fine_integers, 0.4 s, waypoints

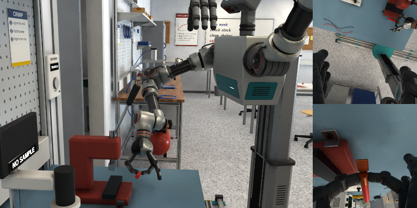R 515 136 73, 11 56 -82, -98 20 0, 9, tips 0 -16 128, 23 77 145, 0 11 130, -23 77 145. L 382 406 646, 0 0 -100, 0 -100 0, 126, tips 0 76 145, 23 -74 147, 0 -74 147, -23 -74 147. Base. Camera 620 1269 603, -14 -97 -21, -99 14 2
51468,13597,7270,-16620,20261,5236,879,0,-1577,12783,2303,7695,14526,0,1072,13014,-2303,7700,14510,38185,40641,64629,-31413,-2,-1,12610,0,7575,14485,2303,-7409,14653,0,-7409,14653,-2303,-7409,14653,0,0,0

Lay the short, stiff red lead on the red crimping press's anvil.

53779,13021,7155,-16609,20268,5234,0,0,-877,12383,2303,7648,14592,0,-328,12214,-2303,7628,14574,38206,40694,64606,-31419,-3,-1,12610,0,7575,14485,2303,-7410,14652,0,-7410,14652,-2303,-7409,14653,2,13,2
